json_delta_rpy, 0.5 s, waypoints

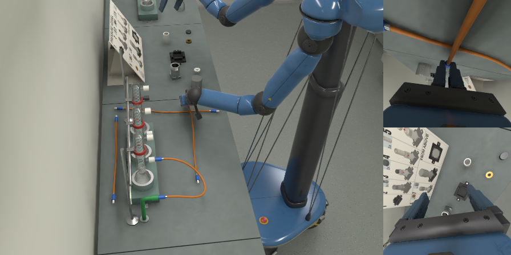R 492 -666 1082, 36 -10 -93, -80 -54 -25, 94. L 452 -194 843, 8 -68 -73, 99 13 0, 13. Base. Camera 643 1377 2213, -10 -71 -70, -99 12 1

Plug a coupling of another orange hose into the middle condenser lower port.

{"right": {"position": {"x": -0.5, "y": 0.5, "z": 0.6}, "rotation": {"roll": 0.0, "pitch": -0.1, "yaw": 0.0}}, "left": {"position": {"x": -1.0, "y": 87.3, "z": 141.7}, "rotation": {"roll": -2.0, "pitch": -0.4, "yaw": 30.8}, "grip": 0.00}, "base": {"forward": -0.1, "left": 0.0, "turn_left": 0.0}}
